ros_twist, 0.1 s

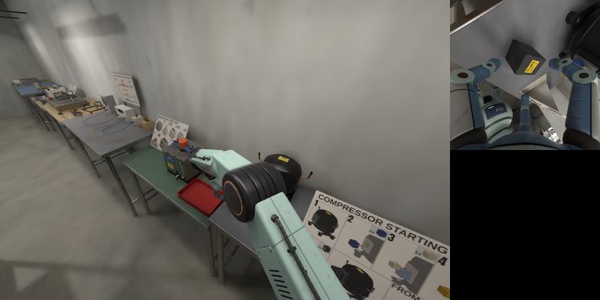R 564 112 117, -6 -57 -82, -7 -81 58, 90, tips 0 -53 146, 45 26 147, -46 27 147. Base. Camera 61 201 699, 83 -8 -55, -10 -99 0

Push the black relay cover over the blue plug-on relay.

twist: {linear: {x: 0.000, y: 0.000, z: 0.000}, angular: {x: 0.00, y: 0.00, z: 0.00}}
gripper: {position: 0.090}
thumb: {thumb_x: 0.000, thumb_y: 0.000, thumb_z: 0.000}
index: {index_x: 0.000, index_y: 0.000, index_z: 0.000}
middle: {middle_x: 0.000, middle_y: 0.000, middle_z: 0.000}
cmd_vel: {linear: {x: 0.000, y: 0.000}, angular: {z: 0.00}}
